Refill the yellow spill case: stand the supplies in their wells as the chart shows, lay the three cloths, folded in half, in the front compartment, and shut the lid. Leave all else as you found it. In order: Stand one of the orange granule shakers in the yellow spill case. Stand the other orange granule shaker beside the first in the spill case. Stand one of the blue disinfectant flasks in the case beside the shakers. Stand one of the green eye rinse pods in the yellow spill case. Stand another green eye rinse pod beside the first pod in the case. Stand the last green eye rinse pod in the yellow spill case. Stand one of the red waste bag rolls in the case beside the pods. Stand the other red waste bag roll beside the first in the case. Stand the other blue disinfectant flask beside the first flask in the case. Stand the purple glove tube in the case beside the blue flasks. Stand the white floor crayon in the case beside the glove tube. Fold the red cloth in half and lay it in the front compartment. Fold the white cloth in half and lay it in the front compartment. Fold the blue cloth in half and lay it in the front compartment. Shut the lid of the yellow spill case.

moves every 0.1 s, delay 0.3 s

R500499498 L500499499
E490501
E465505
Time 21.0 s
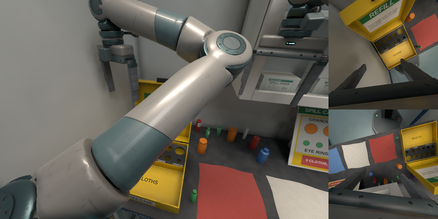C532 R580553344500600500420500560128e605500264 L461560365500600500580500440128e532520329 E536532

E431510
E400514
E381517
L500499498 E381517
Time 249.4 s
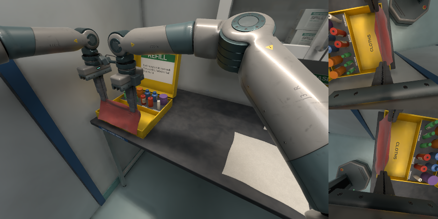C536 R467591368500600500549500587002e544517332 L427591391500600499451499413002e387520315 E498536

R509511513 L509511513
R509511513 L509511513
R508512512 L509512512
R508513512 L508512512
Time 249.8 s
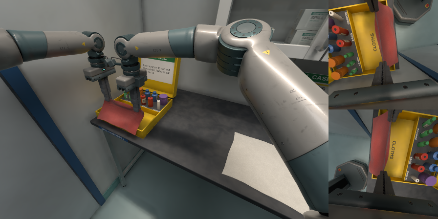C536 R470595373500600500549500587002e546521333 L429595396499600500451500413002e392523319 E498536

R508513512 L508512512
R509512512 L508512512
R509512512 L508513512
R508513511 L508513511
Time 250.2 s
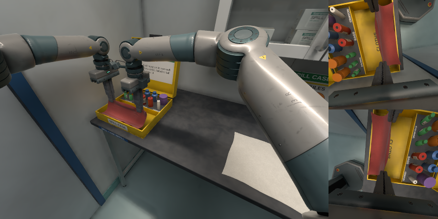C536 R472599377500600500549500587002e546524334 L432599400499600500451500413002e397526322 E498536

R508514511 L508513511
R508514511 L507514511
R508514511 L507514511
R508514511 L507514510
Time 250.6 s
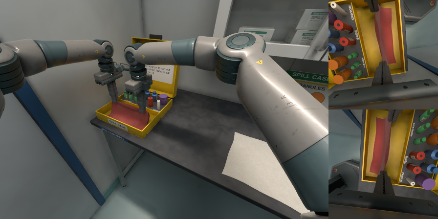C536 R474604381500600500549500587002e547528336 L434604404499600500451500413002e401530325 E498536

R507514511e496512503 L507514510
R507514510e495511503 L507514510
R506514509 L507514509
R507515509 L507515509
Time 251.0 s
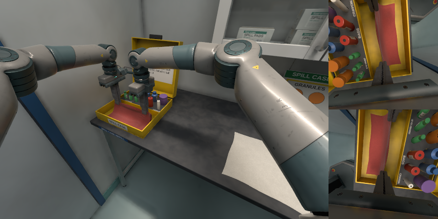C536 R476608385500600500549500587002e547530336 L436608407499600500451500413002e404532328 E498536

R507516509 L507515508
R506515508 L506515507
R505514507 L505514506
R504512505 L504511505
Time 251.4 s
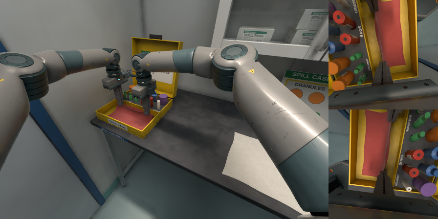C536 R478613388500600500549500587002e546534337 L438613411499600500451500413002e409537331 E498536

R504510504 L504510504
R503507503 L503508503
R503505502 L503505502
hold
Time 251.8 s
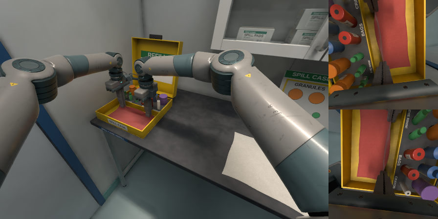C536 R479617390500600500549500587002e546536338 L439617413499600500451500413002e412540332 E498536

L501501500
hold
hold
hold
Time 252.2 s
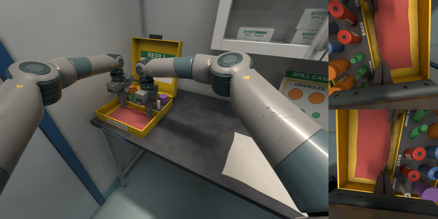C536 R480619391500600500549500587002e546538338 L439619414499600500451500413002e414542333 E498536

hold
hold
hold
hold
R501499499500500500512 L500499498500500500512
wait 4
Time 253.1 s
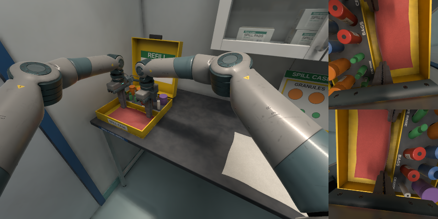C536 R480619391500600500549500587014e546538338 L439620414499600500451500413015e414542333 E498536

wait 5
R501498500 L502498500
R502497501 L503497501
R503495503 L504495502500500499500
R503493503 L504493502
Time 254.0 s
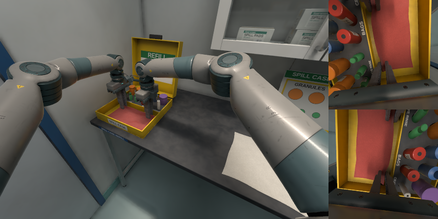C536 R480619391500600500549500587014e546538338 L439620414499600500451500413014e414542333 E498536

R503489503 L503489502
R502486502 L503487502
R502483501 L502483501
R502480500 L502480500
